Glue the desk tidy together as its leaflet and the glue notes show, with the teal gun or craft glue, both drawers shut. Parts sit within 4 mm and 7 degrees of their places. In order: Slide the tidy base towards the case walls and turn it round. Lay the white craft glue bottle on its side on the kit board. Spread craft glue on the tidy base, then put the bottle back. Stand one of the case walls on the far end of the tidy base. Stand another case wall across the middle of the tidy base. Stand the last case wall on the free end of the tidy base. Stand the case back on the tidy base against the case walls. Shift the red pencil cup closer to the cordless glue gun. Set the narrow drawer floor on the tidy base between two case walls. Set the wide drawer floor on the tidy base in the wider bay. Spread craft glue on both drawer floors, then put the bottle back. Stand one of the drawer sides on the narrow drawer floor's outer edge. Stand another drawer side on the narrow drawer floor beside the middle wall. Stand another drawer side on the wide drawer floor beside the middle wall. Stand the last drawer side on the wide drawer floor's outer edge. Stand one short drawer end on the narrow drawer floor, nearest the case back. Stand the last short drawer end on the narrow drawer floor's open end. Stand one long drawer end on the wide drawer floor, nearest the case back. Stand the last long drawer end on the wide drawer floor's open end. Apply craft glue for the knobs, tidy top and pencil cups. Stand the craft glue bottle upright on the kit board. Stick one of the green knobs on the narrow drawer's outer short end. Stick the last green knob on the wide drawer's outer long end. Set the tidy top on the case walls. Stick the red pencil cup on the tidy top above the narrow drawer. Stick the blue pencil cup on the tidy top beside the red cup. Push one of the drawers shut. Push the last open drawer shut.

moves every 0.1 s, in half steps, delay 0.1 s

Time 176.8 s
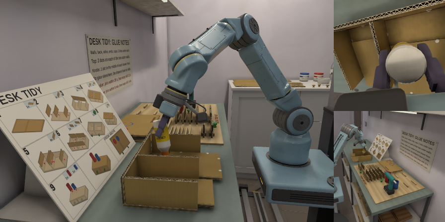C515 R491558399459590487516521597037e564489465

R522502491479500502500
R517506493483500502500
R513512493490500502500
R508514493496500500500
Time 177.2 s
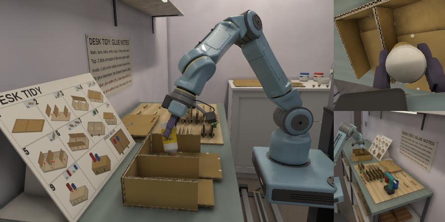C515 R496559397457586473515536592037e568485469

R504510493
R501504498
hold
R499500502500500500490
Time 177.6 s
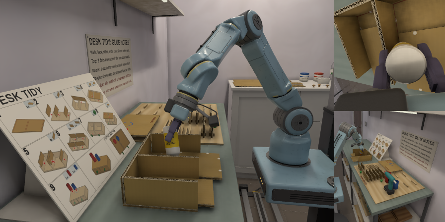C515 R497561396457586472515538591037e568486469

hold
hold
hold
R500500500500500500506
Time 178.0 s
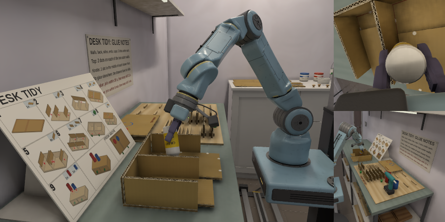C515 R497561396457586472515538591037e568486469

hold
R502498501
R505490503
R512484504
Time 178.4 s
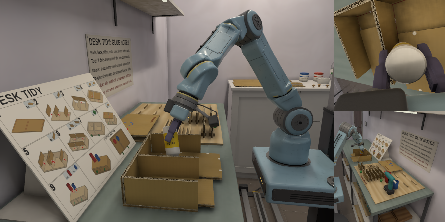C515 R497561396457586472515538591037e568486469

R529486501
R546494494
R561498491e538480500
R568500490
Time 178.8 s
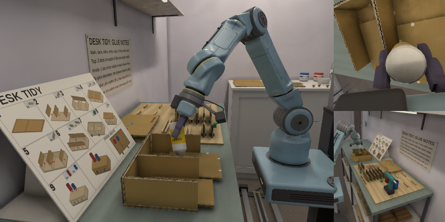C515 R503558396457585471515538591037e573482469

R563500492
R550504490
R529510492
R513516493
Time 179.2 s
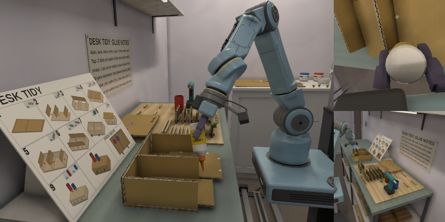C515 R516559394457585471515538591037e582478468

R505510494
hold
hold
hold
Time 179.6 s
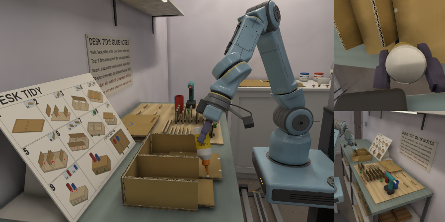C515 R518561392457586472515538591037e582479467

hold
R500500500500500500490
hold
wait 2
R500500500500500500506
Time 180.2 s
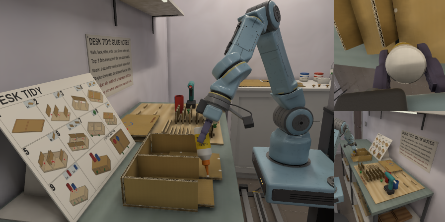C515 R518561392457586472515538591037e582479467

hold
R499496502
R498482504
R497468505502500501500
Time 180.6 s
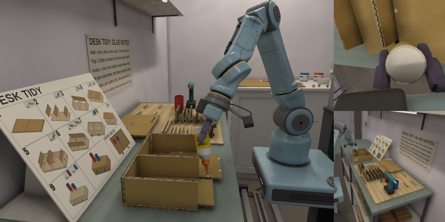C515 R518560393457586472515538591037e582479467

R497456496507500499500
R498454483513500497500
R499464468520500497500
R496476460526500498500
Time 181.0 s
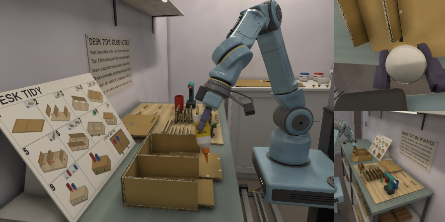C515 R517551391458588478516531594037e583478467

R495490453529500497500
R496502451531500496500
R497514449534500495500
R496520451534500495500
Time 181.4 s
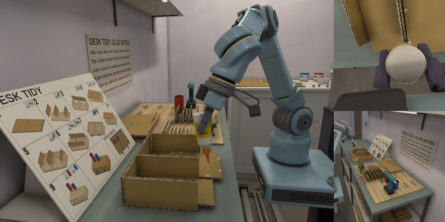C515 R516550380461592498516508598037e575484454

R496528455531500496500
R498532461524500497500
R500532473517500498500
R501530485512500499500
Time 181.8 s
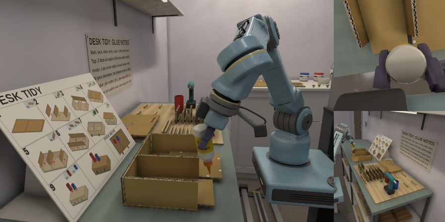C515 R516556371464592518515487598037e569494437

R503528495
R504528500
R503518504
hold
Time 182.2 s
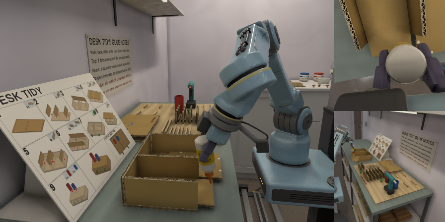C515 R517563370464591521515483597037e568497432

hold
R500498500500500500490
hold
hold
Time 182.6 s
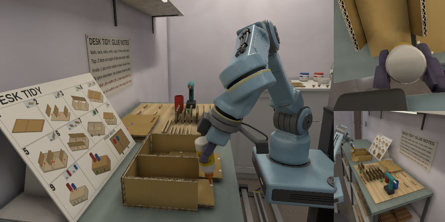C515 R516563370464591521515483597037e568497432

hold
R500500500500500500506
hold
R500498500503500499500
R496490500504500500500
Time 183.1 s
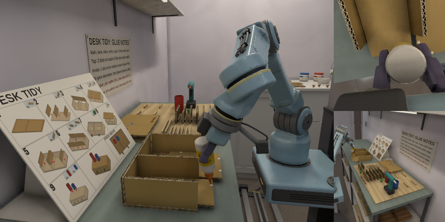C515 R516563370464591521515483597037e568497432

R487486498507500499500
R479492501514500498500
R471502503520500497500
R470508505521500498500
